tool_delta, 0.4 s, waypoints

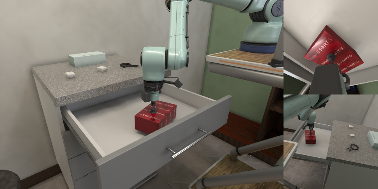R 39 317 567, 0 100 0, -38 0 92, 0. Camera 393, -1 40 92, 100 1 0

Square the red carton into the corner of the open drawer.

R502500500500500500500
